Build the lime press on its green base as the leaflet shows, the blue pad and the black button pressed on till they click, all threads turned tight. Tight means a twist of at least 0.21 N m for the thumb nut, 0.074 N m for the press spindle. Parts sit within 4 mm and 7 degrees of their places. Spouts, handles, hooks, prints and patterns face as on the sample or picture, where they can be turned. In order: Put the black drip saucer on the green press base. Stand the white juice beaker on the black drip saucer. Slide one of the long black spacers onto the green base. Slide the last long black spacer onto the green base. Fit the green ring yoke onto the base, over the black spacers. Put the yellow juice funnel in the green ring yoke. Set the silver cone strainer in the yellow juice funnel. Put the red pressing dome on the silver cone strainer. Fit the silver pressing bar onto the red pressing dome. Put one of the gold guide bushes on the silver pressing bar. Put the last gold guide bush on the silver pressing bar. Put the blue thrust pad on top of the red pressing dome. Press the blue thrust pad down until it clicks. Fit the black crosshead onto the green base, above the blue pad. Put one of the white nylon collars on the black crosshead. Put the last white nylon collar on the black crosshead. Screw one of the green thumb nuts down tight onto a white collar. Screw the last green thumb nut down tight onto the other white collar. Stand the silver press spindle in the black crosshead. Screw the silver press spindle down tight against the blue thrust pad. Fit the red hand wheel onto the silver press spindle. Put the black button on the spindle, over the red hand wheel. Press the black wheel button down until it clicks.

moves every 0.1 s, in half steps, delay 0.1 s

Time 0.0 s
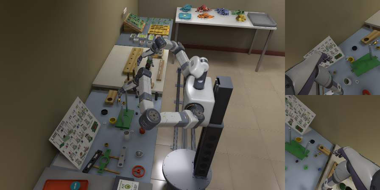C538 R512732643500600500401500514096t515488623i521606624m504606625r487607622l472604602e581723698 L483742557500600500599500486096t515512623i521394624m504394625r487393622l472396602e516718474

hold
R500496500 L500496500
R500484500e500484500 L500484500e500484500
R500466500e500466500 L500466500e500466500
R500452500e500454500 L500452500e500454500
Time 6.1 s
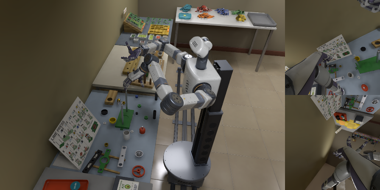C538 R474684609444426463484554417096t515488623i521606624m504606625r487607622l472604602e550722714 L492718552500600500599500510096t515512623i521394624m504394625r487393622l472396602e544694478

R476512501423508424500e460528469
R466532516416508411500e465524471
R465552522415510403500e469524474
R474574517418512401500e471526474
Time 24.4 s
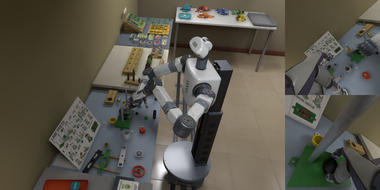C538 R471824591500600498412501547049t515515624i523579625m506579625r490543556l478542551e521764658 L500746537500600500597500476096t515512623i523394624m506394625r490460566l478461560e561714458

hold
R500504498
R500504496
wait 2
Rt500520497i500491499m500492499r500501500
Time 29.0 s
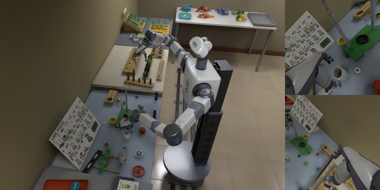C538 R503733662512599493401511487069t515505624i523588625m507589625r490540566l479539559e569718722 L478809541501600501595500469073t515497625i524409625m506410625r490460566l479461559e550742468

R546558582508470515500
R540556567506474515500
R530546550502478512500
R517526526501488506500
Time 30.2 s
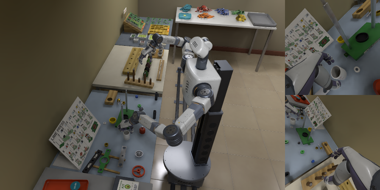C538 R513747681500600500407500464069t515505624i523588625m507589625r490540566l479539559e605724726 L478814541501600500595500469064t515493625i524414625m506415625r490460566l479461559e550744469

L500528500t500496500i500505500m500505500
L500522500t500497500i500505500m500505500
L500512500t500496500i500505500m500505500
Lt500496500i500505500m500505500
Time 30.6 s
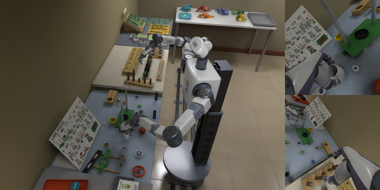C538 R513747681500600500407500464069t515505624i523588625m507589625r490540566l479539559e605724726 L478819541500600500595500469053t515489625i523421625m506421625r490460566l479461559e550747470

Lt500496500i500505500m500505500
Lt500496500i500505500m500505500
Lt500495500i500505500m500505500
Lt499500500i500505500m501500500
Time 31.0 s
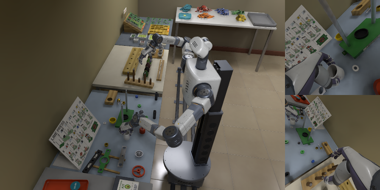C538 R513747681500600500407500464069t515505624i523588625m507589625r490540566l479539559e605724726 L478820541500600500595500469044t515485625i524427626m506427626r490460566l479461559e550748470

Lt500497499i500502499m500502499
Lt501488498i500504499m500505498r500500498l500499499
Lt502480496i499507498m500509497r500500497l500500497
Lt502478496i499509498m500510497
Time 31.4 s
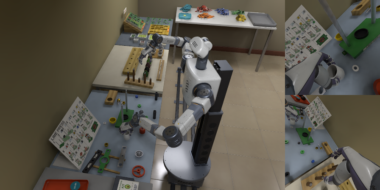C538 R513747681500600500407500464069t515505624i523588625m507589625r490540566l479539559e605724726 L478820541500600500595500469042t515485624i524428625m506427625r490460566l479461559e550748470

Li499511498m500511497r500500497l501500497
Lr500500497
L500498500r500500497l501499498
L500486500r500500497l500500498
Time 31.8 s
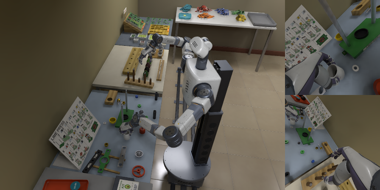C538 R513747681500600500407500464069t515505624i523588625m507589625r490540566l479539559e605724726 L478820541500600500595500469040t515484624i524429625m507428625r490460562l479461555e550748470

L500474502
L505468521500496502500r500499497l500500498
L513472544498494504500e482496516
L528478570498494504500e474506529
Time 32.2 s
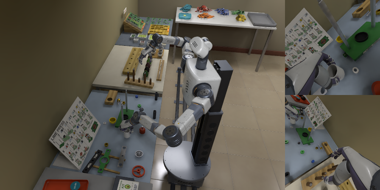C538 R513747681500600500407500464069t515505624i523588625m507589625r490540566l479539559e605724726 L478815542499600500595501470040t515484624i524429625m507428625r491460559l479461553e550746470

L539484588t502479496r499499498l500499499e469514538
L547484593500498498500e466518546
L547482593e463516552
L539480594498498498500e458510561
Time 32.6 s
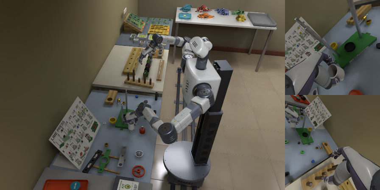C538 R513747681500600500407500464069t515505624i523588625m507589625r490540566l479539559e605723726 L487811561498600499596501473040t515484624i524429625m507428625r490459557l479459552e544748477

L526482596499498496500r500498499l500499499e455510573
L498486596500498498500e454508581
L465494588502498498500e457506585
L435502570502498500500e464500578
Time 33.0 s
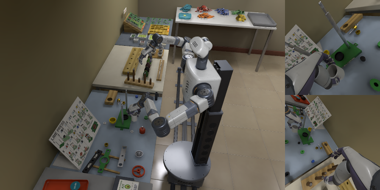C538 R513747681500600500407500464069t515505624i523588625m507589625r490540566l479539559e605723726 L490808581500600499597500474040t516484624i524429625m507428625r490457556l478458551e535751491

L417508550502496500500
L422510531
L437510516
L463506505
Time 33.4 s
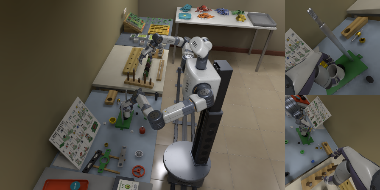C538 R513747681500600500407500464069t515505624i523588625m507589625r490540566l479539559e605724726 L474809591501600500597499476040t516484624i524429625m507428625r490457556l478458551e529751506

hold
hold
hold
L498508500502498502500
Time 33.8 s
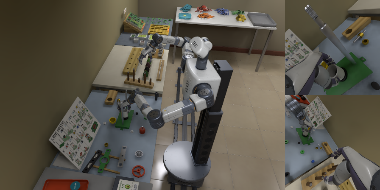C538 R513747681500600500407500464069t515505624i523588625m507589625r490540566l479539559e605724726 L471810591500600500597500476040t516484624i524429625m507428625r490457556l478458551e528751509

L498516500
L500520498500498502500
L500518498
L500518500
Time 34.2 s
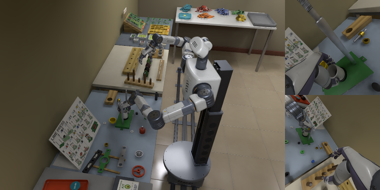C538 R513747681500600500407500464069t515505624i523588625m507589625r490540566l479539559e605724726 L471813591499600500597501477040t516484624i524429625m507428625r490457556l478458551e529753509

L500516502
L500510502
L498504500
hold
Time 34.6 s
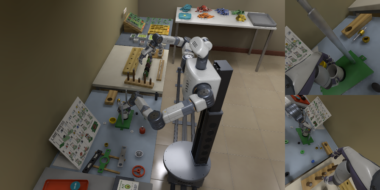C538 R513747681500600500407500464069t515505624i523588625m507589625r490540566l479539559e605724726 L471815591499600500597501477040t516484624i524429625m507428625r490457556l478458551e529755510

hold
L500500500t501484497i498508498m500508498
L500498500t500495500i499503500m500503500
Lt500501500i500499500m500499500
Lt500503500i501497500m500497500
Lt500504500i501495500m500495500
L500496500t500509500i500487500m500488500r500502504l500501504
L504476500502500500500t500505500i499490500m500490500l500501503e497484492
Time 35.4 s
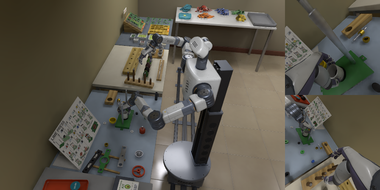C538 R513747681500600500407500464069t515505624i523588625m507589625r490540566l479539559e605724726 L471815591499600500597501477047t515487624i525426625m507425625r490457556l478458551e529754510

L516456500506502499500t500502500m500494500r500502507l501502506e497476479
L548456502515506496500r500500504l500500503
L580470502525510491500t500499500r500500504l500500503
L599482500530516490500t500499500r500500502l500500502
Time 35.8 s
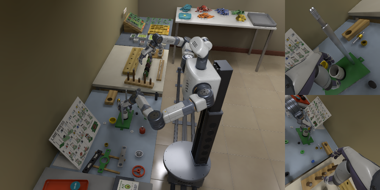C538 R513747681500600500407500464069t515505624i523588625m507589625r490540566l479539559e605723726 L475808592500600505597501476061t515492624i524416625m507416625r490459562l478460556e529752505

L601488500528520489500r500500502e536514434
L602492503524522487500r500500502
L600494504522524487500l501500501
L600496504522526487500r500501501
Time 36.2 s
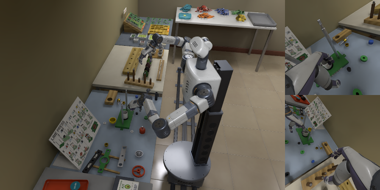C538 R513747681500600500407500464069t515505624i523588625m507589625r490540566l479539559e605723726 L496805593509597524593500463060t515491624i524416625m507416626r490459565l478460558e537755491

L598498504524524487500e536510454
L598500504524524487500l500501501
L596502504522524487500
L582502506520520488500
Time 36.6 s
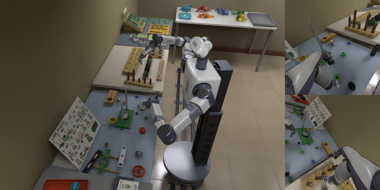C538 R513747681500600500407500464069t515505624i523588625m507589625r490540566l479539559e605723726 L518804594523590537585499447060t515491624i524416625m507416626r490460566l479461559e544758482

L562502506515514490500
L534502502509508493500
hold
hold
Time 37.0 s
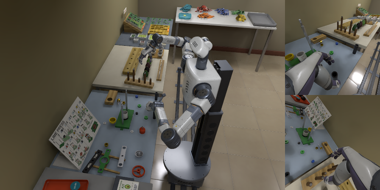C538 R513747681500600500407500464069t515505624i523588625m507589625r490540566l479539559e605723726 L532804595533584543579500439060t515491624i524416625m507416626r490460566l478461560e550760477

hold
hold
L500520500t500495500i500505500m500505500
L502538498
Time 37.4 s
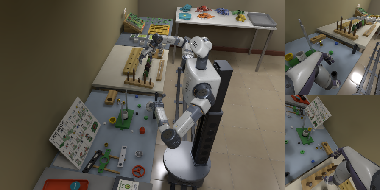C538 R513747681500600500407500464069t515505624i523588625m507589625r490540566l479539559e605723726 L532804595534584543579500438060t515491624i524416625m507416626r490460566l478461560e550760477

L502542498t500495500i500505500m500505500
L500534498t500496500i500505500m500506500
L500526500t500496500i500505500m500505500
L502522500t500496500i500505500m500506500
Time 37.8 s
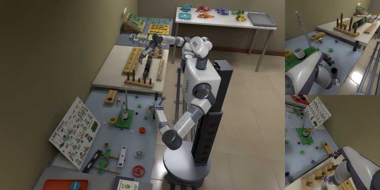C538 R513747681500600500407500464069t515505624i523588625m507589625r490540566l479539559e605723726 L532812595534584543579500438049t515485624i524422626m507422626r490460566l478461560e552764478

L500512500t499496500i500505500m500506500
L500504500t499496500i500505500m500506500
L500500500500500502500t500496500i500505500m500506500
Lt500496500i500505500m500506500e496494500
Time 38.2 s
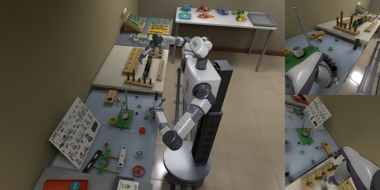C538 R513747681500600500407500464069t515505624i523588625m507589625r490540566l479539559e605723726 L532815595534584543579500438037t515481624i524428626m507430626r490460566l478461560e552765478

L500500500t500496500i500506500m500506500
Lt500496500i500506500m500506500
Lt500495500i500506500m500506500
Lt500495500i500506500m500506500
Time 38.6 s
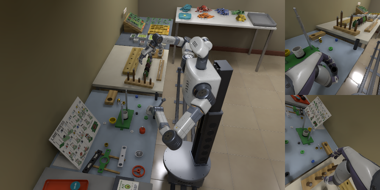C538 R513747681500600500407500464069t515505624i523588625m507589625r490540566l479539559e605723726 L532815595533584543579501438025t515476624i524435626m507437626r490460566l478461560e552764478

Lt500500499i500506500m500501499
Li500504500
Lt501485496i499506497m499508496r500500499l501500499
Lt503471491i498510495m499514494r500500497l501500497
